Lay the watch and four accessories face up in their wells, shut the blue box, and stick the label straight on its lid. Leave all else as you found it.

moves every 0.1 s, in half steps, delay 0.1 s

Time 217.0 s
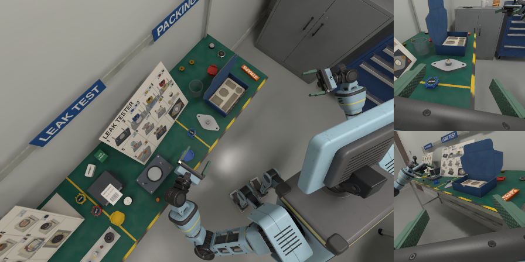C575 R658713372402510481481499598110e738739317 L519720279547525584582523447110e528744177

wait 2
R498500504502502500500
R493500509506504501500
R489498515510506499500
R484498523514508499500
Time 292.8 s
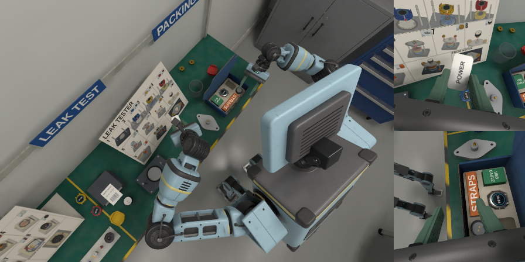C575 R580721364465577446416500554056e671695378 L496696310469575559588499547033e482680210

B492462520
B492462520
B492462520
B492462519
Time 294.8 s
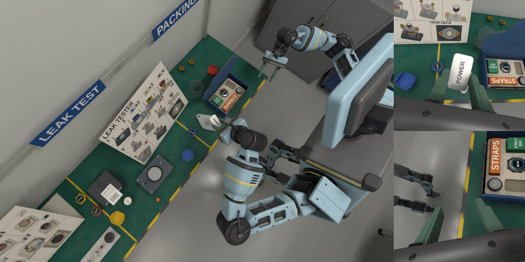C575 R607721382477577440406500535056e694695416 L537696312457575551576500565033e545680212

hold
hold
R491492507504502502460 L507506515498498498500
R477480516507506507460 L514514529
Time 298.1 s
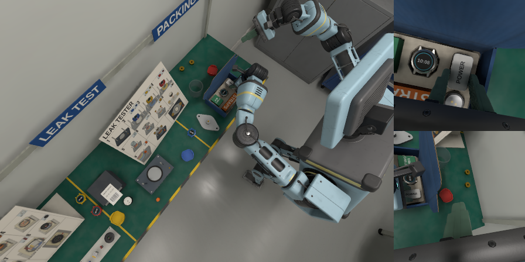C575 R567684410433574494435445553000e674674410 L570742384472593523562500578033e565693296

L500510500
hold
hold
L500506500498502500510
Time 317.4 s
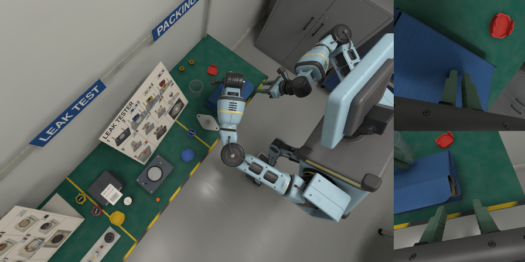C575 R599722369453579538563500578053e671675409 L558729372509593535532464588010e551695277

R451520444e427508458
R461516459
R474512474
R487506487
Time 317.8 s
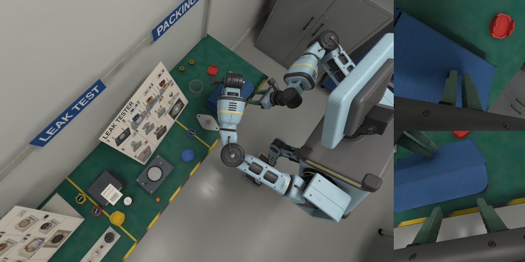C575 R589726357454580538563500578060e656676400 L558729372509593535532464588010e551695277

hold
hold
hold
R489506509 L500502500500502500500
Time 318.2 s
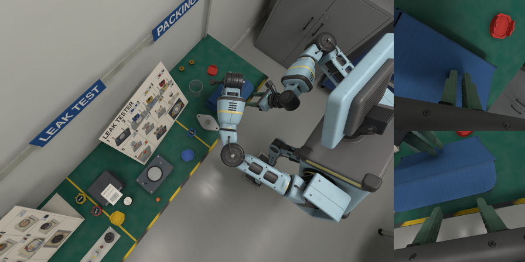C575 R587726356453580538563500578060e654676399 L558729372509593534532465588010e551695277

R481510516
R478514518
R478514518 L500502502
R479514516
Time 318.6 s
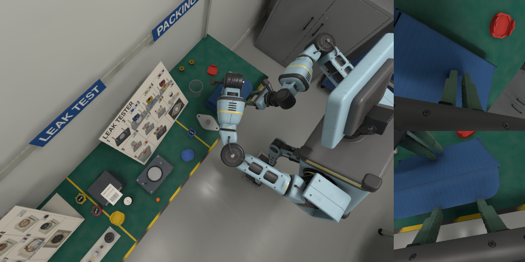C575 R583729359453580538563500578060e654678399 L558729372509593534532464588010e551695277

R479512516500500500500
R479510516
R481508516 L500504500
R487510511 L502508500
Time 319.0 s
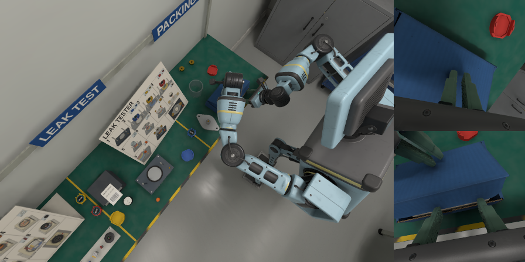C575 R579731362453580537563500578060e654680400 L558729372509593534532465588010e551695277

R496514506 L504514498
R500516500 L504518496
R504514496 L504520496
R511504491e500496500 L504518498
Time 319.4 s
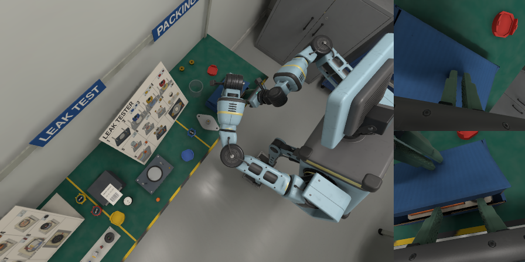C575 R578734363453580537563500578060e654682400 L558731371509593534532464588010e551697276

R517492485e502484500 L502514500
R524482480e502482500 L502516500
R528478478e500484498 L500518500
R526480480e500492500 L500522500
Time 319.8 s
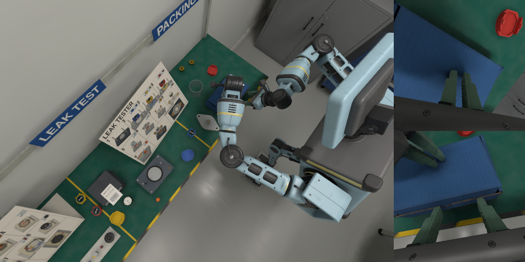C575 R583732359453580538563500578060e654679399 L559734371509593534532465588010e551698276

R519480486e500490500 L500518500e498506496
R515486489 L500516500
R509488493 L500510502
R504498494
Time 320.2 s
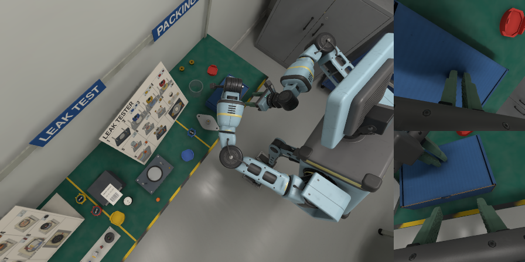C575 R587728356453580538563500578060e654677399 L559737371509593535532464588010e551699275

hold
hold
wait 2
L500494500
L498478500
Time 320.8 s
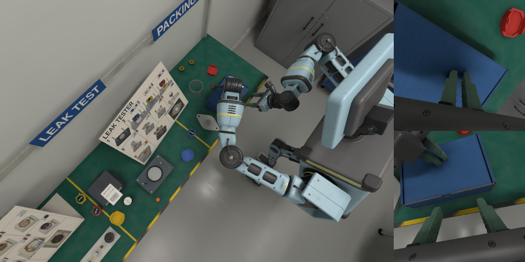C575 R587728355453580538563500578060e654677399 L559737371509593535532464588010e551699275

L492460495500504504500
L483450489497510510500
L468460477495516516500
L454478470492522521526
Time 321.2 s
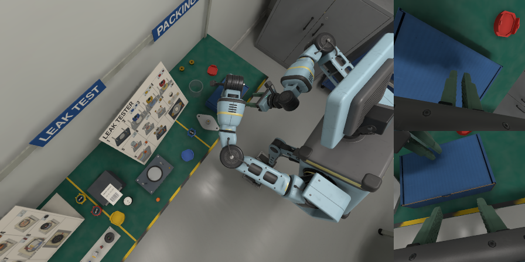C575 R587728356453580538563500578060e654677399 L557730369507594533537467587010e550695275

L447488465492524525500
L445488465492526525500
L447490465492526525500
L447490465492526525500
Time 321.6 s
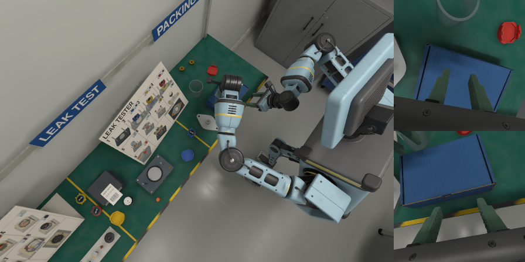C575 R587728356453580538563500578060e654677399 L546726362496596528557479580036e548690271

L445488465492526525500
L447488465492526525500
L447490465492524527500
L447490465492524527500
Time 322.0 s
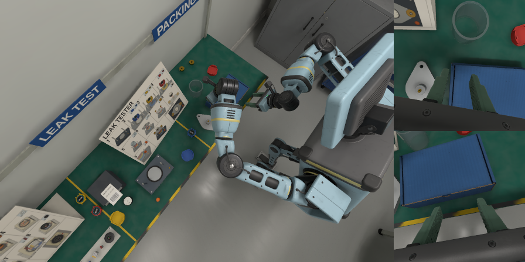C575 R587728356453580538563500578060e654677399 L534724355482595524574497567036e546687265

L447488467492526525500
L447486467492526525500
L447488467492524525500
L450490470492524523500
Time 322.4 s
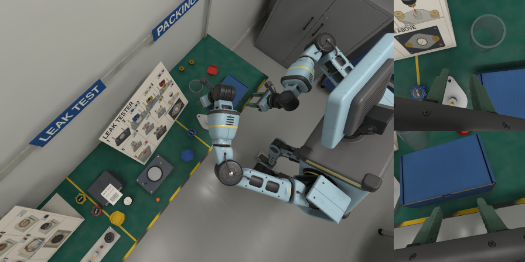C575 R587728356453580538563500578060e654677399 L522721348467591524584517551036e543685258

L462492477495518518500
L475494484495512512500
L489498493498506506500
hold
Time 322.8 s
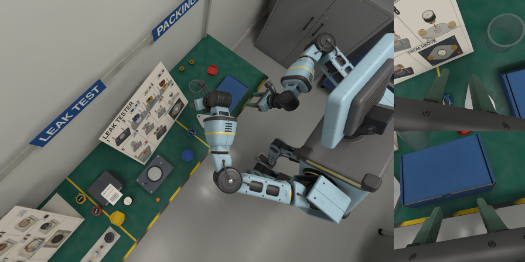C575 R587728356453580538563500578060e654677399 L514719342458587525587531538036e542684252

L500500500
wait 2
B500502500
B500505500
B500509500
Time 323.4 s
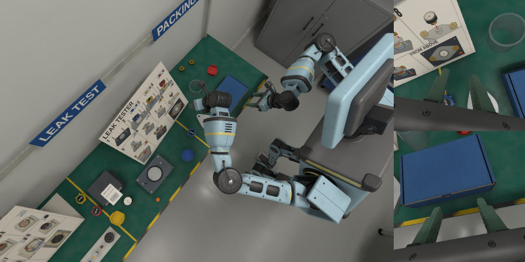C575 R587728355453580538563500578060e654677399 L513719342458587525587532537036e542684251

B501512500
R500500500 B501515501
B501519501
B501522500
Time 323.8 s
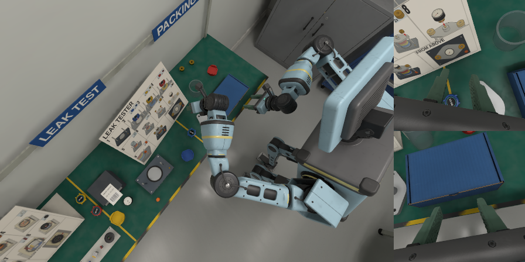C575 R584728352453580538563500578060e650677395 L510719338458587525587532537036e539684247

B501524500
B501527501
B501529501
B501531501
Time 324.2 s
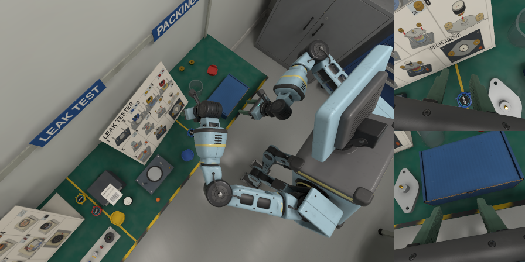C575 R576728344453580538563500578060e643677387 L502719330458587525587532537036e532684239

B501533501
B502535501
B502537500
B501537500
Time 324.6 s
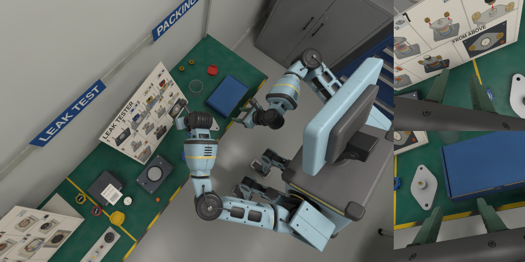C575 R567728333453580537562500578060e633677376 L493719319458587525587532538036e522684228

B501538501
B502538501
B502538501
B502538501
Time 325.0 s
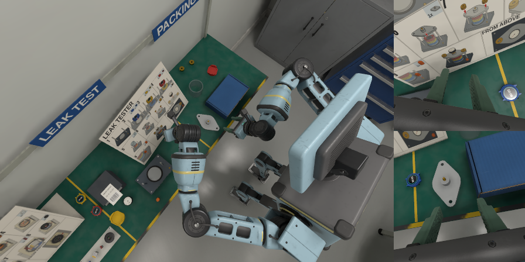C575 R555728320453580537562500578060e621677364 L481719306458587525587532538036e511684215

B501538501
B501537501
B501535501
B502534501
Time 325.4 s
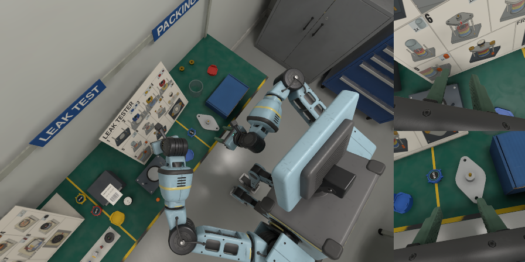C575 R544728307453580537562500578060e610677351 L470719293458587525587531538036e500684202

B502532501
B501530500
B501528500
B501525501
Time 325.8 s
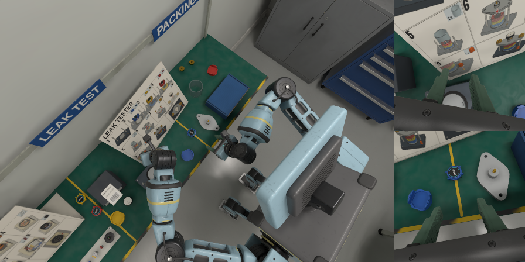C575 R534728296453580537562500578060e600677340 L460719282458587525587531538036e490684191

B501522501
B501519500
B501517500
B500513500
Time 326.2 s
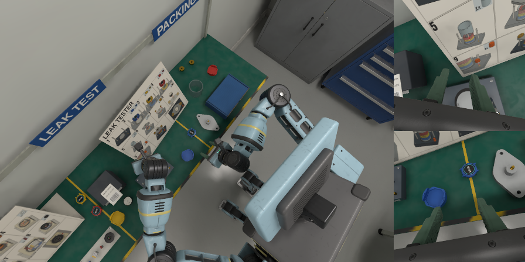C575 R527728288453580537562500579060e593677333 L453719274458587525587531538036e484684184

B500510500
B500506500
hold
hold
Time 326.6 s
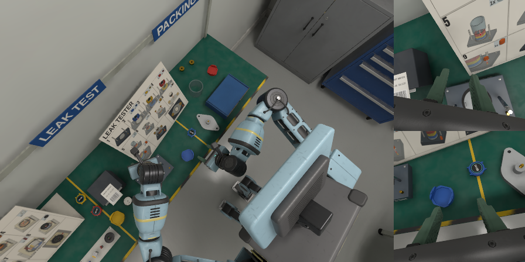C575 R524728285453580537562500579060e590677329 L450719270458587525587531538036e481684180

hold
hold
hold
L495494490498504504500
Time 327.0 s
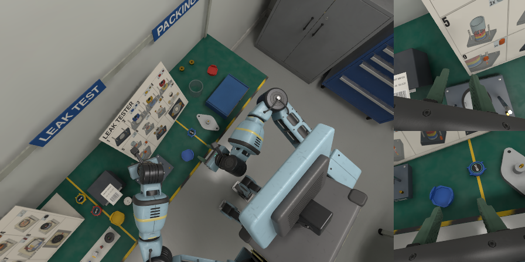C575 R524728285453580537562500579060e590677329 L451719270457587525587532538036e481684180

L492484479497510510500
L485474463495516516500
L480466450492522521500
L477460444492524525500
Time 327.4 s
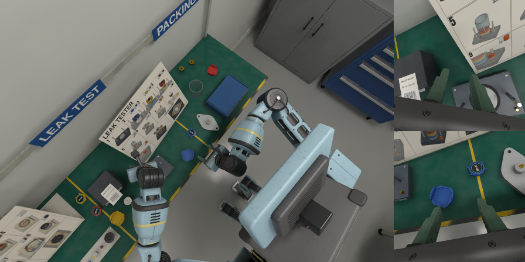C575 R524728285453580537562500579060e590677329 L449716266453585526587538531036e480683175

L477460444492526525500
L477464444492526525500
L476470446492526525500
L478490448492526525500
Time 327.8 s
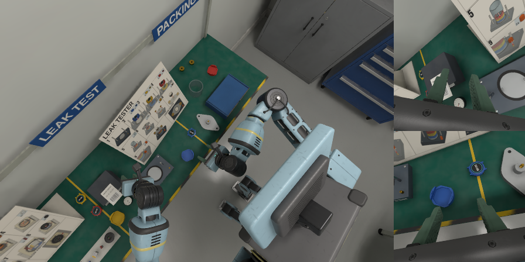C575 R524728285453580537562500579060e590677329 L443707253443576531582557512036e480681160

L480514450492524525500
L480534450492524525500
L480542454492526525500
L480548454492526525500
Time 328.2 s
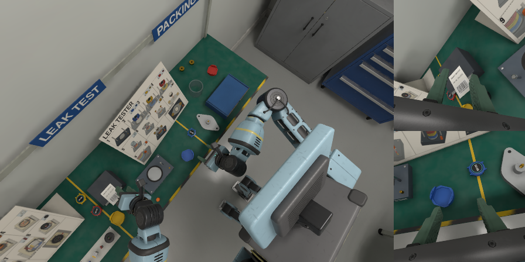C575 R524728285453580537562500579060e590677329 L439709242435566539569572493036e483684144

L482548454492526525500
L482546454492524525500
L484544456492524523500
L487534467495518518500
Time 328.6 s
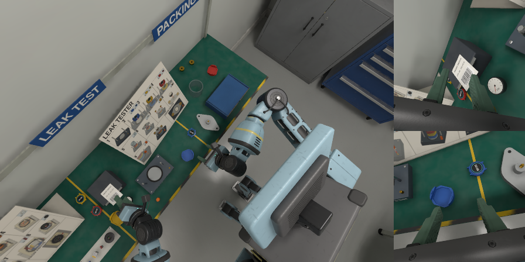C575 R524728285453580537562500579060e590677329 L434719232432555548551583477036e488689129

L492522477495512512500
L497510490
L498504498
hold
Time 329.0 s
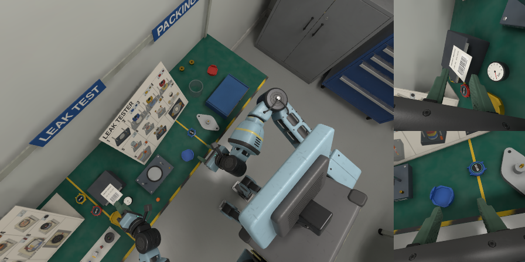C575 R524728285453580537562500579060e590677329 L432724227432550553540586469036e492691123

hold
L496508502
L492516505502502500500
L485526511e493500511
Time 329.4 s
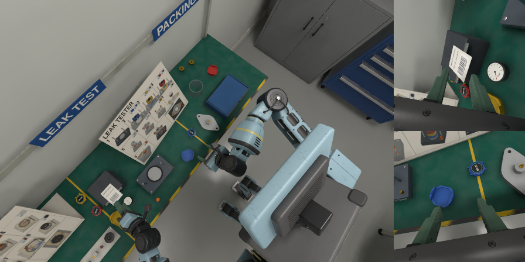C575 R524728285453580537562500579060e590677329 L432725227432550553540586469036e492691123

L481528516500502500500
L476518518500502502500
L478512518
L483504513
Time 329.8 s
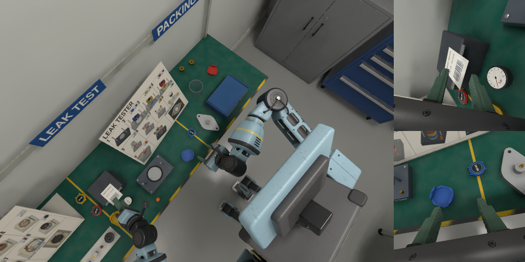C575 R524728285453580537562500579060e590677329 L428730230433550555539587469036e490692127

L489500509
hold
hold
L500500500500500500464
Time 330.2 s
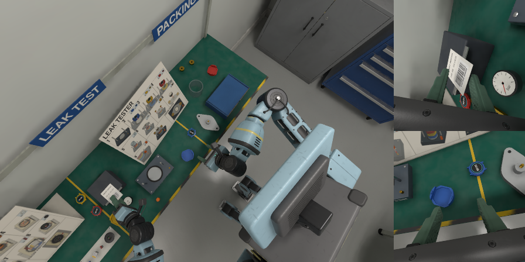C575 R524728285453580537562500579060e590677329 L425731232432549555539587469036e488692129

hold
hold
hold
hold
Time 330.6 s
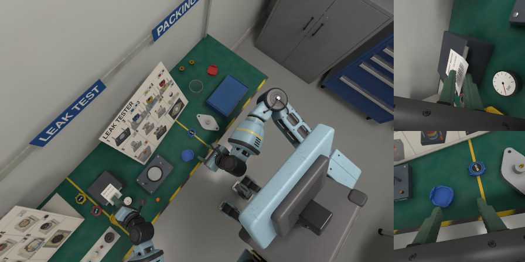C575 R524728285453580537562500579060e590677329 L425731232432549555539587469006e488692129

hold
L500498500
L502492498
L504484498
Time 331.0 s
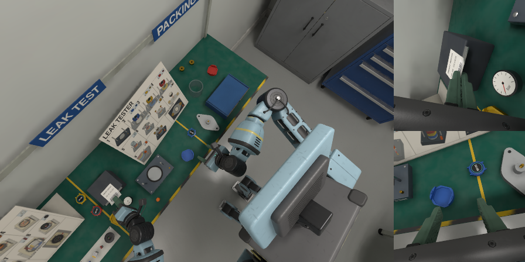C575 R524728285453580537562500579060e590677329 L425731232433549555538587469000e488692129

L506470495
L511458491
L517452485
L521450484
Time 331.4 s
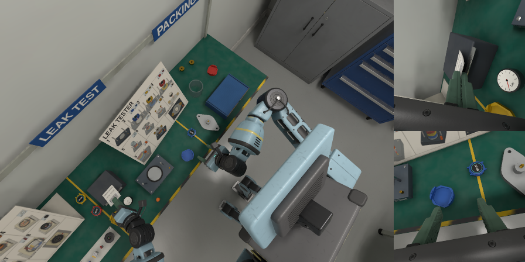C575 R524728285453580537562500579060e590677329 L427725231432549555538587469000e489691127

L519460484
L515474487
L509488493
L502496498
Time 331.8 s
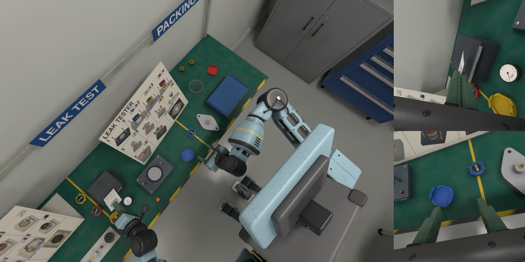C575 R524728285453580537562500579060e590677329 L431716228432549555538587469000e492688123

hold
hold
R496496506500494500460 L513494513
R489492515500486500460 L530488529
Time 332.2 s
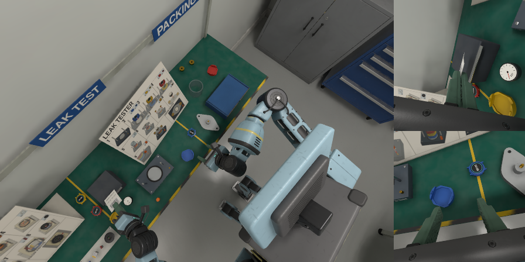C575 R524728285453580537562500579060e590677329 L431715227432549555538587469000e492688123

R480488526500476500460 L550482548e481490533
R473486534500468500464 L567476562e476486546
R471484538500464502500 L576470571e473484554
R469480538500462502500 L578470571
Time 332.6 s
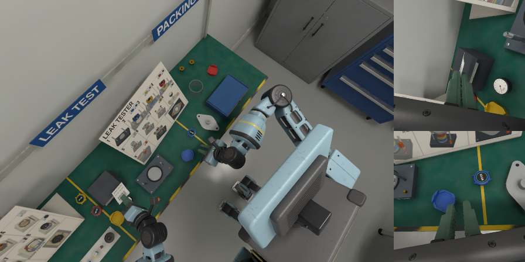C575 R520725290448580528547500588007e597677334 L442712237432549555538587469000e488687129

R471484538502462500500 L576472573500502498500
R471484540502462500500 L576474573
R469480540500462502500 L578474573e479478589
R471480538500462502500 L578482573
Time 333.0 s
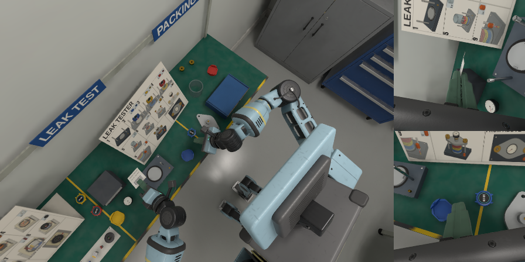C575 R513721298441580512520500598000e606677339 L459705253433550555539587469000e482684146

R473482538500460500500 L578496573
R471480538502460500500 L576512571
R471484538502462500500 L576526573
R473482538500462502500 L576530573e511502609
